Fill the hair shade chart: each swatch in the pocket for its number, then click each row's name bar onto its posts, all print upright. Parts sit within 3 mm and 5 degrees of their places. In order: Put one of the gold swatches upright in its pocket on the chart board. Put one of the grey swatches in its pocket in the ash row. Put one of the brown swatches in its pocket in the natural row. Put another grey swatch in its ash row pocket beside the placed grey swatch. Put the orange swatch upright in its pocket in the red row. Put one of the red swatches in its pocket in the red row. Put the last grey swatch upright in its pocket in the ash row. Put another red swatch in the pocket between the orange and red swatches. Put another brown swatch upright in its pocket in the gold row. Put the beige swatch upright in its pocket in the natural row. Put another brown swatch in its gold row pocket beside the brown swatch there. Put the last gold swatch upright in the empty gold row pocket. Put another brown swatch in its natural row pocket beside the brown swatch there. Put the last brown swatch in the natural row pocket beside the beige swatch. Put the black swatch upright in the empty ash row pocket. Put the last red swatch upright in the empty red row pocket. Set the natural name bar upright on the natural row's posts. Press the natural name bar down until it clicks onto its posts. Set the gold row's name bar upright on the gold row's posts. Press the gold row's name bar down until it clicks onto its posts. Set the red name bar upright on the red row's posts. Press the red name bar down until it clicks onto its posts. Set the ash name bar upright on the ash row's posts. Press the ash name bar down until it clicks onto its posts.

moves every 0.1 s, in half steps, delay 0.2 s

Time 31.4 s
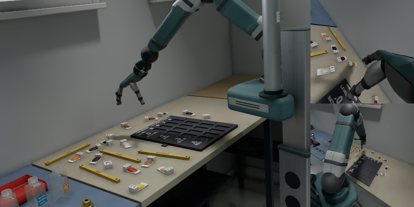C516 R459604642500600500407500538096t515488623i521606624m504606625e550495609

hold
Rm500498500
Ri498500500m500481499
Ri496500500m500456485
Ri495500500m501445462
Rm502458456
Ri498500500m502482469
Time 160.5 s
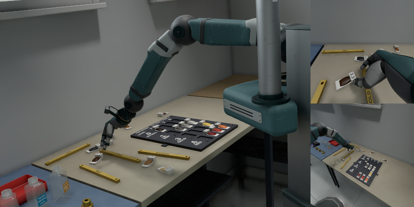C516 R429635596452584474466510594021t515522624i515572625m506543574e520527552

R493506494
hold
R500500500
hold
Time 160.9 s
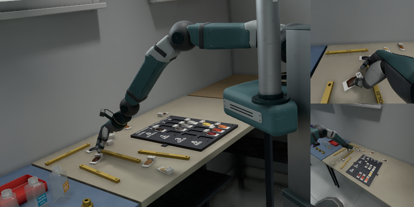C516 R426636594450582473467511594021t515522624i515572625m506543574e519530551

hold
R502512500
R502524502t500506500i500496500
R500526502
R500520500i500496500
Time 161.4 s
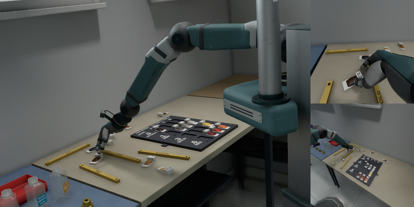C516 R426639595450583473467511594018t515524624i515571625m506543574e519532551

R500510500t500505500i500495500
hold
Rt500504500i500495500
Rt500504500i500495500
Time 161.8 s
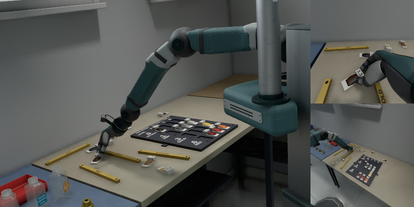C516 R426641595450583473467511594010t515529624i515566625m506543574e519535551

Rt500504500i500495500
Rt500503499i500497499
Rt500506498i501494498m500500497
hold
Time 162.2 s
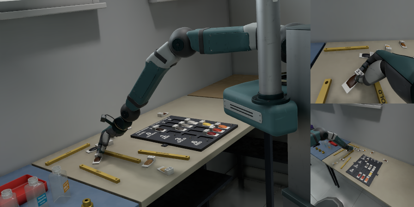C516 R426641595450583473467511594008t515531625i515564626m506543574e519535551

R500500500500498498500t500508498i501493498m500500497
R500500500504492493500m500500497
R498500500507484485500m500500497
R496500499509476477500m500500497
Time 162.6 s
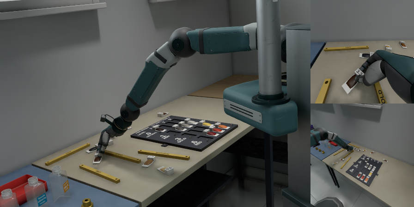C516 R426641595455585473463510592007t515531624i515563625m506544570e519535551

R494500501512470474500
R494500501514466474500m500500497
R496500499515466477500
R494500499515464479500
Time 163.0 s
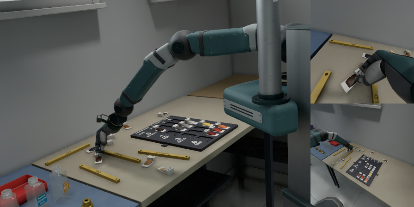C516 R426641595478594474445510583007t516531624i515563625m506544567e518539551

R495502497516464481500m500501498
R497502497516462483500
R497502497518462483500
R497502497517462485500
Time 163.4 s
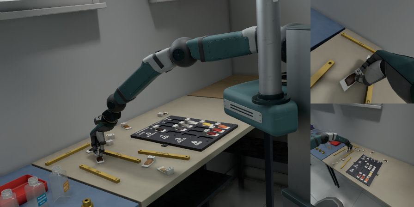C516 R425641595496598481428511568007t516531624i515563625m506545565e518544550

R497502497519462488500
R497502497521460490500
R499504496521462490500
R499504496520462492500
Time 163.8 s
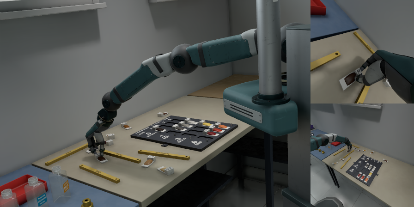C516 R425641595510599496412510546007t516531624i515563625m506545564e518549548

R499504496520462492500
R499504496520466494500
R499502496517474498500
R500494498510486500500
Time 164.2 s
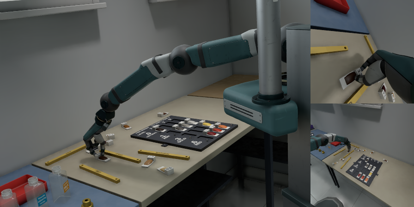C516 R425641594514598515403511521007t516531624i515563625m506545564e517548547

R502482500
R511470506t500505499i501496499m500500501
R528468514500502498500t500504499m500499502
R553468528501504496500
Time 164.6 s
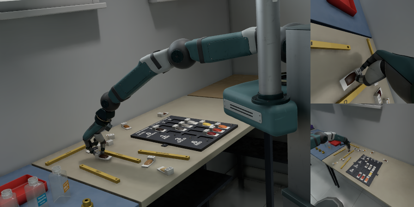C516 R426638595513597520402510515007t515532624i515563625m506545565e517541548

R577470541501508496500m500500502
R596474549501508496500m500500502
R607480552501508494500
R613486553501510494500
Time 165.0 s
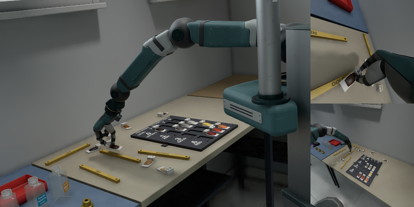C516 R445631604517596521403513521007t515531624i516563625m506544567e521523553

R615490554501510494500t501506499i500495499
R614492551500510492500m500500499
R616494550500510492500t501507498i500494499m500500498
R619498548500512492500t501507498
